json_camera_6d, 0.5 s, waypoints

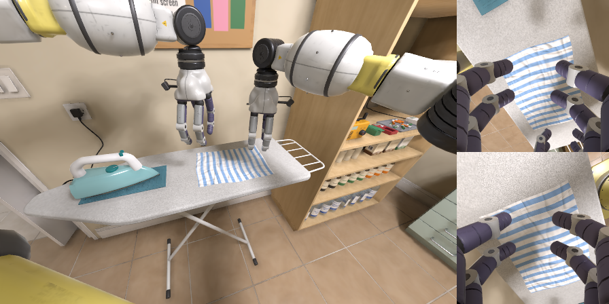R 136 -52 700, 0 82 57, -16 56 -81, 68, tips 29 -48 234, 29 45 234, -29 45 234, -29 -45 234. L -117 -73 618, -1 82 57, 16 -57 81, 71, tips 29 50 235, 29 -46 235, -29 -46 235, -29 46 235. Camera 1355, 0 -82 -58
{"right": {"position": [0.136, -0.052, 0.700], "rotation": [0.987, 0.093, -0.130, -0.160, 0.558, -0.814], "gripper": 0.068, "thumb": [0.029, -0.048, 0.234], "index": [0.029, 0.045, 0.234], "middle": [-0.029, 0.045, 0.234], "ring": [-0.029, -0.045, 0.234]}, "left": {"position": [-0.117, -0.073, 0.618], "rotation": [-0.987, -0.099, 0.127, 0.161, -0.566, 0.809], "gripper": 0.071, "thumb": [0.029, 0.050, 0.235], "index": [0.029, -0.046, 0.235], "middle": [-0.029, -0.046, 0.235], "ring": [-0.029, 0.046, 0.235]}}

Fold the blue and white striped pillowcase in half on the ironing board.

{"right": {"position": [0.135, -0.004, 0.739], "rotation": [0.971, -0.132, 0.200, 0.240, 0.556, -0.796], "gripper": 0.066, "thumb": [0.029, -0.046, 0.234], "index": [0.029, 0.046, 0.234], "middle": [-0.029, 0.046, 0.234], "ring": [-0.029, -0.046, 0.234]}, "left": {"position": [-0.102, 0.016, 0.683], "rotation": [-0.972, 0.141, -0.186, -0.233, -0.558, 0.797], "gripper": 0.066, "thumb": [0.029, 0.046, 0.235], "index": [0.029, -0.046, 0.234], "middle": [-0.029, -0.046, 0.234], "ring": [-0.029, 0.046, 0.234]}}
